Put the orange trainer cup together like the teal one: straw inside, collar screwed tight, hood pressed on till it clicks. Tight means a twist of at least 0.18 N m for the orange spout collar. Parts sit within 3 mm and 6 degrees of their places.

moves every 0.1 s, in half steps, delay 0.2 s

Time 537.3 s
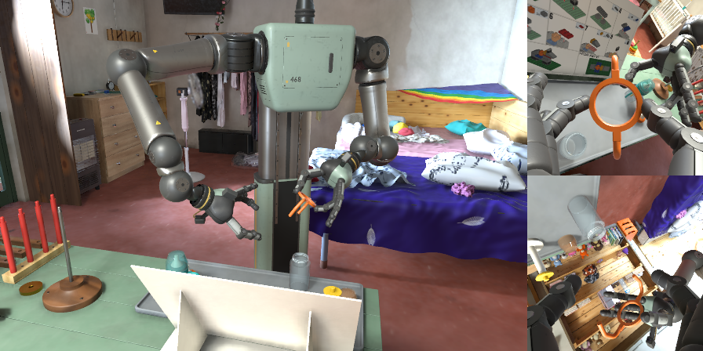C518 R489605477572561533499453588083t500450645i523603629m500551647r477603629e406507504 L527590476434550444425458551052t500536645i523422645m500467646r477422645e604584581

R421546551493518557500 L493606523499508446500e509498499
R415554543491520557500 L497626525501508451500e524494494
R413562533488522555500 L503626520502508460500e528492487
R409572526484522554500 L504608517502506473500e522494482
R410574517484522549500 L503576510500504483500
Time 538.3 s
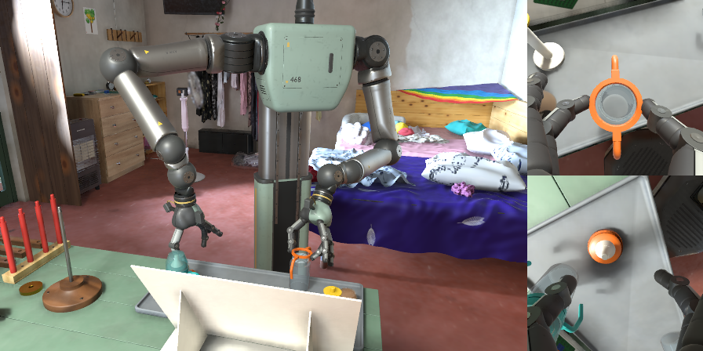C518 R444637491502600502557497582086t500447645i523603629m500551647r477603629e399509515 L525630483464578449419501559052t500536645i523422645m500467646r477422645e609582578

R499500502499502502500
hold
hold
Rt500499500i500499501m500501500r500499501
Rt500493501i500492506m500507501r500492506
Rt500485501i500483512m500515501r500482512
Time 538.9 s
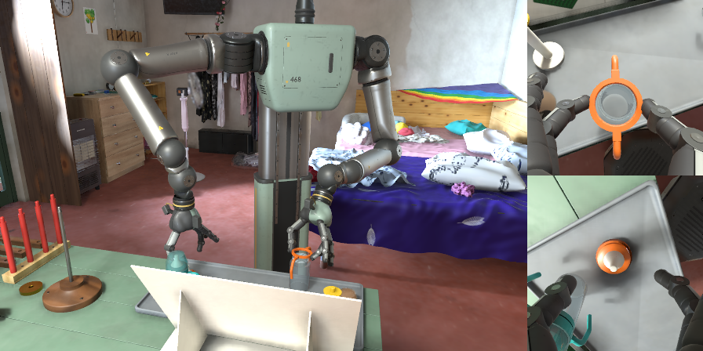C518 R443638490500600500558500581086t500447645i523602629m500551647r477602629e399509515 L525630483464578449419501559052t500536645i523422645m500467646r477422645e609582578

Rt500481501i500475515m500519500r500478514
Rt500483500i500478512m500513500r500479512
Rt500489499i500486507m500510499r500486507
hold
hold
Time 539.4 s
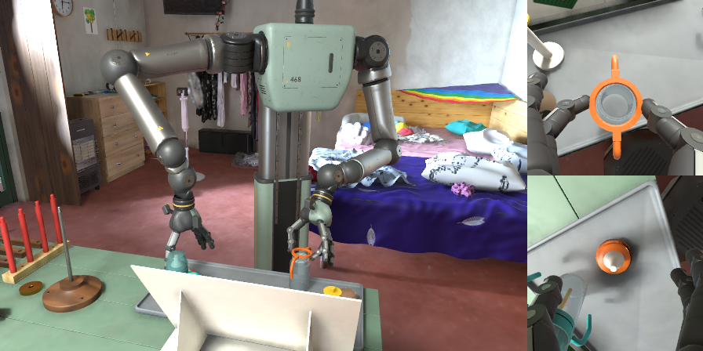C518 R443638490500600500558500581126t500427646i523576646m500571647r477578645e399509515 L525630483464578449419501559052t500536645i523422645m500467646r477422645e609582578

hold
Rt500503499i500496500m500496500r500496500 L499500502
Rt500506500i500492500m500492500r500493500 L499500502497500501500
Rt500509500i500490500m500490500r500490500 L499502502
Rt500510500i500489500m500490500r500489500 L500504500
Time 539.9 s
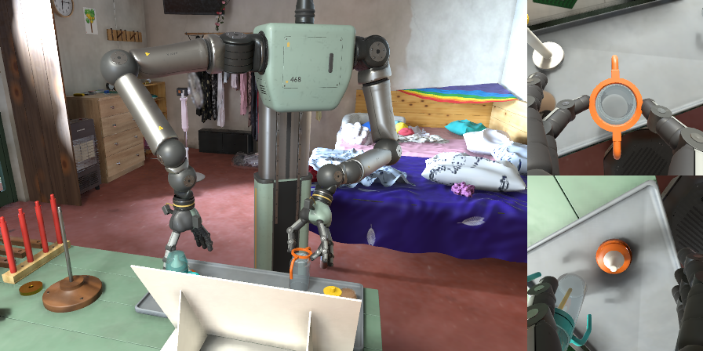C518 R443638490500600500558500581125t500428645i523571647m500570647r477571647e399509515 L525630483463577448419501559052t500536645i523422645m500467646r477422645e609582578

Rt500510500i500490500m500490500r500489500 L498504499
Rt500508500i500489500m500489500r500489500 L499504497
Rt500506500i500496500m500490500r500495500 L499504497503500499500
Rt500506500i500496500m500496500r500495500 L500502500508500497500
Rt500506499i500496500m500497500r500496500 L501508503508500495500
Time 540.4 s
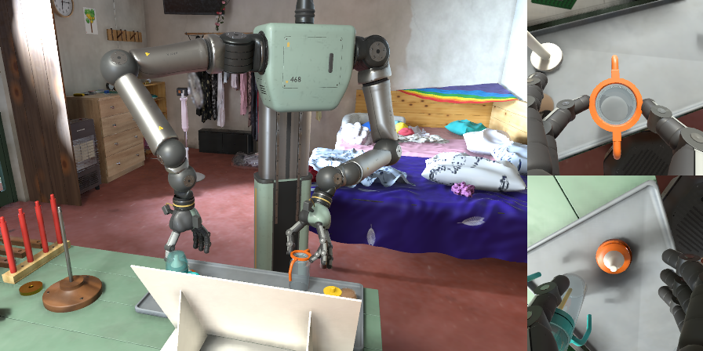C518 R443638490500600500558500581097t500440646i523555647m500555647r477555647e399509515 L525632482464578449419501559052t500536645i523422645m500467646r477422645e608582577

Rt500498500i500498500m500499500r500498500 L500516504508500495500
Rt500502500i500495500m500495500r500495500 L501520503508500495500
Rt500499500i500498500m500499500r500499500 L501516503506500496500
Rt500504500 L501508503
Rt500505500i500498500m500499500r500498500
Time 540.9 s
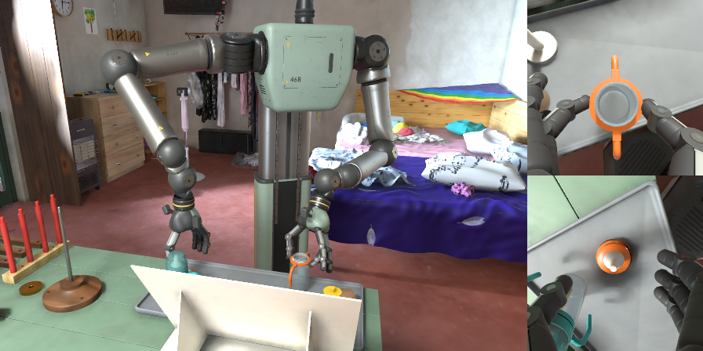C518 R443638490500600500558500581089t500443646i523551647m500550647r477551647e399509515 L524636482467583455419500559051t500536645i523422645m500467646r477422645e604583575

Rt500502500i500501500m500501500r500501500
Rt500502500i500499500m500499500r500499500
Ri500501500m500501500r500501500
Lt500494501i500496498m500512499r500496498
Lt500510505i500488493m500496504r500488493
Lt500528504i500485491m500476504r500485491
Lt500534500i500484490m500460500r500484490
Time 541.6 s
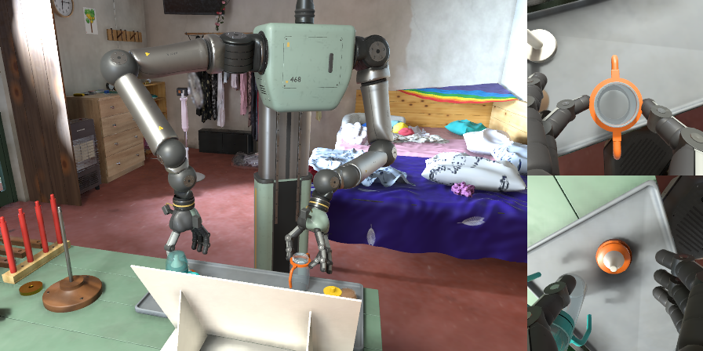C518 R443638490500600500558500581087t500447646i523551647m500551647r477551647e399509515 L524636482467583455419501559053t500538646i523418644m500467647r477418644e604583575

L501500503t500531496i500485489m500465497r500485489
Lt500518496i500489492m500478496r500489492
Lt500509497
Lt500505499m500497499
Lt500504499
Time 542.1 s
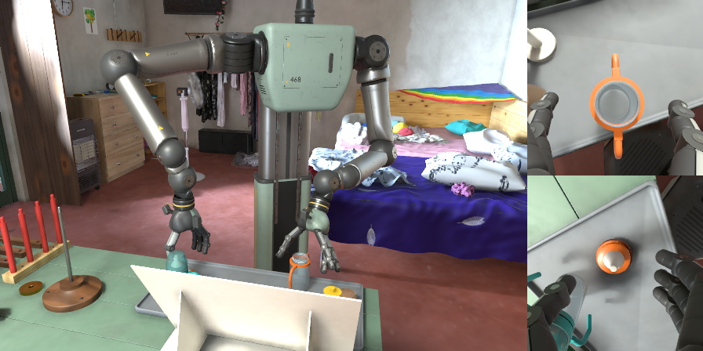C518 R443638490500600500558500581087t500447646i523551647m500551647r477551647e399509515 L525637482468583455419501559126t500572646i523398630m500427647r477398630e604583575

Lt500500499m500502499
L504492506t500495500m500505500
L507484509t500491500m500508500
L511472515t500490500m500510500
L515458516500498500500t500490499m500511499e507500515
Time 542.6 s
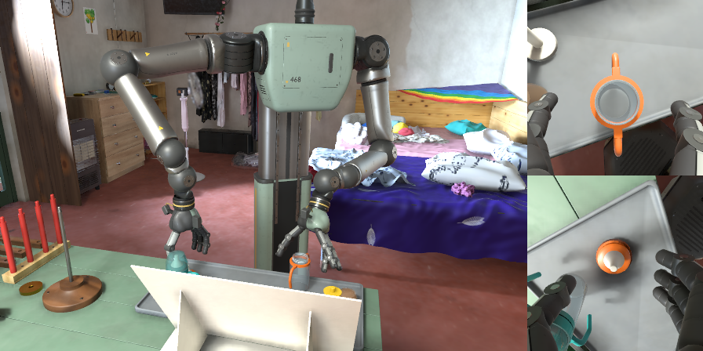C518 R443638490500600500558500581087t500447646i523551647m500551647r477551647e399509515 L525635483468583455419501559121t500570646i523397629m500431647r477397629e604583576

L515442506500494500500t500492499m500511499e496502509
L512430490500490500500t500494499m500510499e479504499
L509426460500484500500t500494500m500510500e462504477
L508432434499478502500t500494500m500511501
L510448418497474501500t500493500m500512496
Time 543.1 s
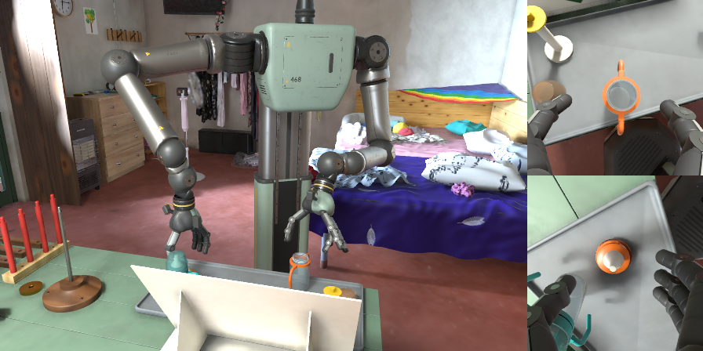C518 R443638490500600500558500581087t500447646i523551647m500551647r477551647e399509515 L529620481471583452415501553094t500559645i523397629m500447646r477397629e601584576

L517466410496472500500t500492500m500512492
L527490412496472500500t500491500m500512488
L536510417495472502500t500491499m500510488e517476434
L539526429495474502500t500491495m500510491
L538532439496478500500t500491492m500510495
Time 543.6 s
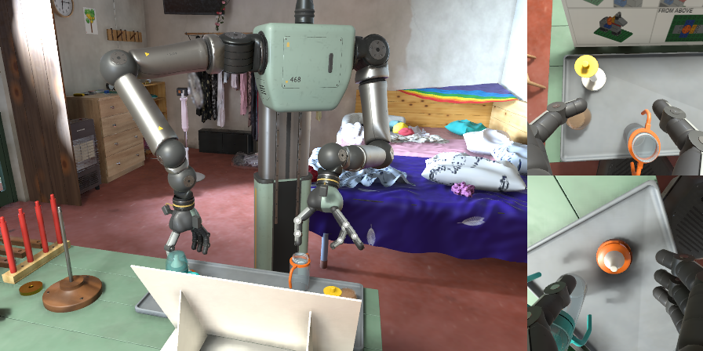C518 R443638490500600500558500581087t500447646i523551647m500551647r477551647e399509515 L534614457483581444404500529065t500549645i523397629m500466635r477397629e599580560

L527528461496486500500t500491489m500510498
L517520477496492500500t500491487m500506499
L509510493t500490490m500505500
Lt500491494m500504500
Lt500492498
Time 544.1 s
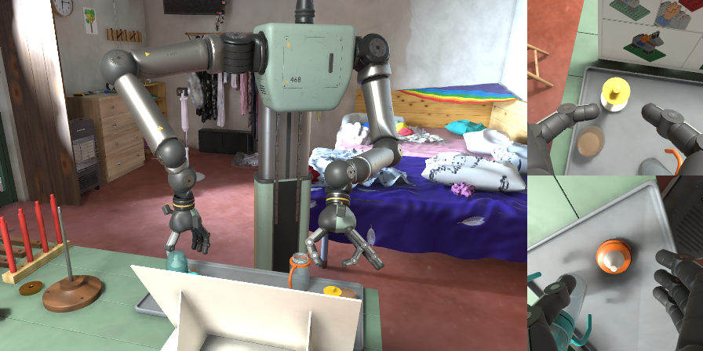C518 R443638490500600500558500581087t500447646i523551647m500551647r477551647e399509515 L541620446490580440402500517039t500534631i523397629m500478630r477397629e601577554

Lt500493500
Lt500493501
hold
Lt500496500
Lt500501500m500501500
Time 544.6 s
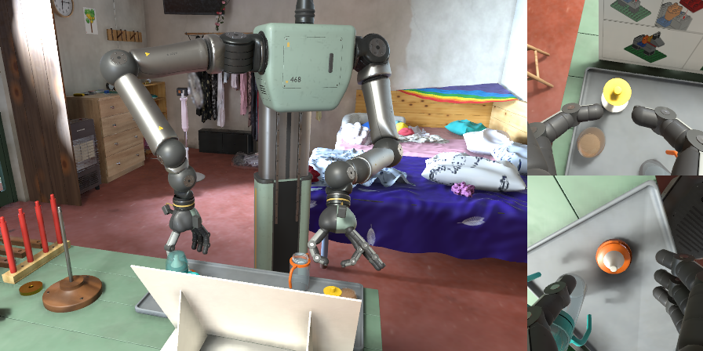C518 R443638490500600500558500581087t500447646i523551647m500551647r477551647e399509515 L541620446490580440402500517026t500524629i523397629m500481630r477397629e601577554

L500502500t500501500
L498508495t500498500
L495518490t500497498i500501501m500504498r500501501
L493532480t500498500i500500499m500499500r500500499
L494542476t500498500i500500499r500500499
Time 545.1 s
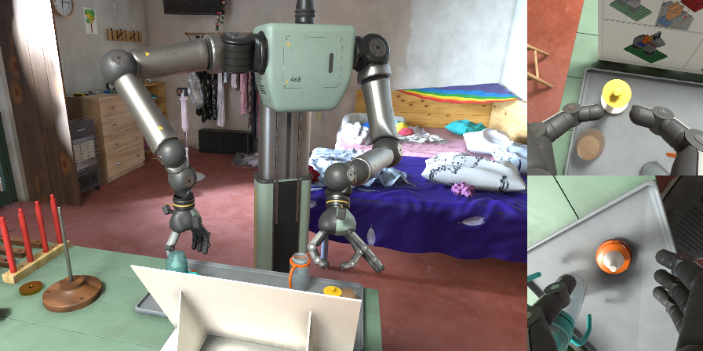C518 R443638490500600500558500581087t500447646i523551647m500551647r477551647e399509515 L540622445490580440402500517023t500522629i523397629m500482630r477397629e600576552

L496542477i500499499m500498501r500499499e482488474
L498532482e487488478
L499520491e490494486
L501510498
hold
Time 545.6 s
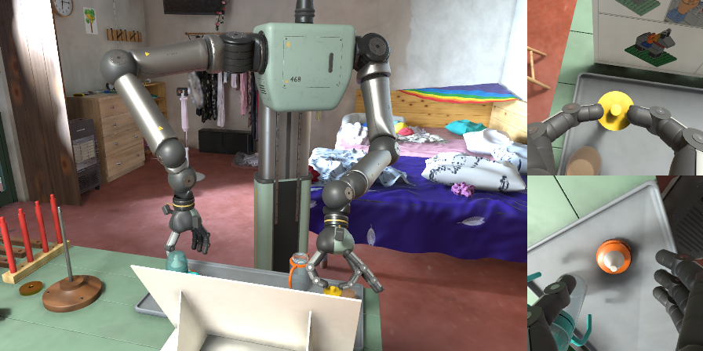C518 R443638490500600500558500581087t500447646i523551647m500551647r477551647e399509515 L538632439490580440402500518022t500521629i523397628m500481630r477397628e596574547

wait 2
Lt500497500m500503500
Lt500496500m500505500
hold
Lt500497501m500505501
Lt500497501m500505501
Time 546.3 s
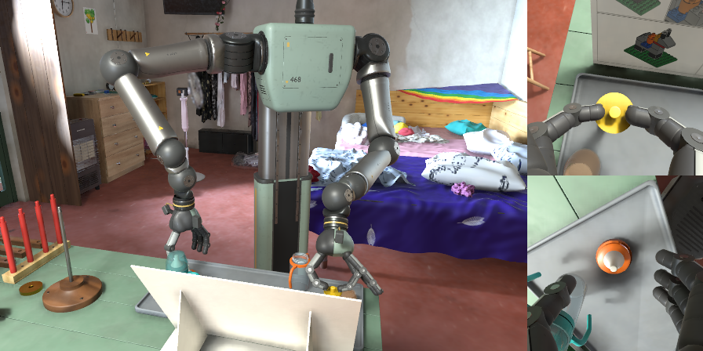C518 R443638490500600500558500581087t500447646i523551647m500551647r477551647e399509515 L538633439490579440402500518016t500518628i523397629m500484630r477397629e596574547

Lm500505500
Lt500497501m500500499
Lt500501500m500501499
Lt500500499i500503502m500504498r500503502
Lt500498498i500506505m500509496r500506505
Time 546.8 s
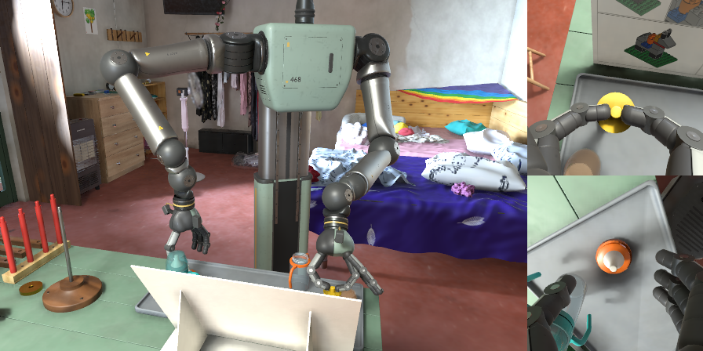C518 R443638490500600500558500581087t500447646i523551647m500551647r477551647e399509515 L539632439490579440402500518009t500514629i523397629m500488631r477397629e596574547

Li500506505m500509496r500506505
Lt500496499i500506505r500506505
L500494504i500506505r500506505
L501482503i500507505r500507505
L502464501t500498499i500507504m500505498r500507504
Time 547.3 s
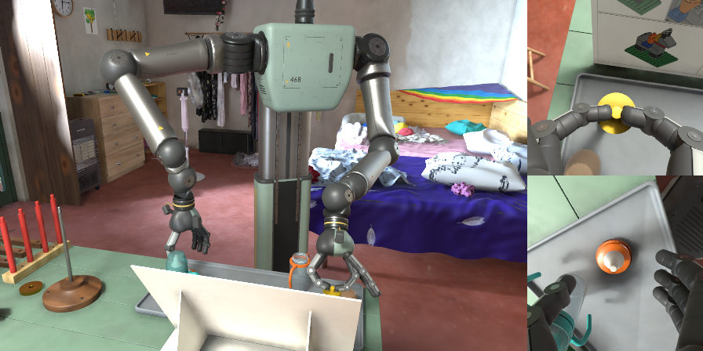C518 R443638490500600500558500581087t500447646i523551647m500551647r477551647e399509515 L539633439490580440402500517007t500515628i523404634m500490630r477404634e596574547

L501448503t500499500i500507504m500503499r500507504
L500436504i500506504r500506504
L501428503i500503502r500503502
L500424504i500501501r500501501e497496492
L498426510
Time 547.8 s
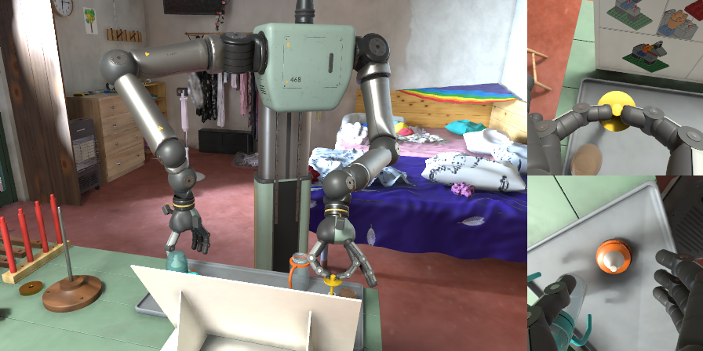C518 R443638490500600500558500581087t500447646i523551647m500551647r477551647e399509515 L539620439490580440402501518007t500515629i523413641m500490631r477413641e596575548

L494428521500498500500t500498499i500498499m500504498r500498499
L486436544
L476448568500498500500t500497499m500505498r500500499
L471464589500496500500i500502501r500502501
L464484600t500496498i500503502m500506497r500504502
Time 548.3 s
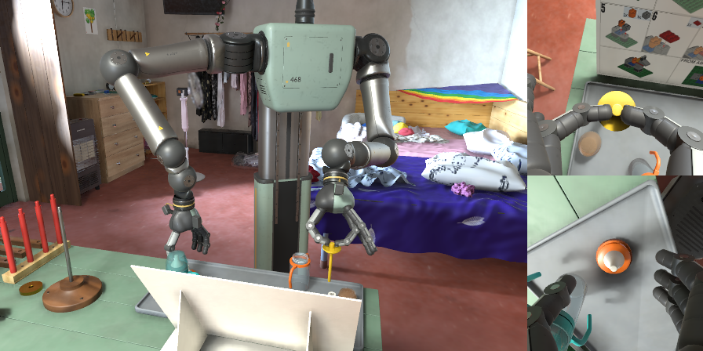C518 R443638490500600500558500581087t500447646i523551647m500551647r477551647e399509515 L536602445490580440401500517007t500515629i523412640m500490630r477413640e596576551

L464504602500496500500i500504502m500507497r500506503
L466518596t500495498i500505502m500508496r500506503
R502498501 L469530587500496500500r500505503
L474532569t500494497i500504502r500504502
L484526547i500504502
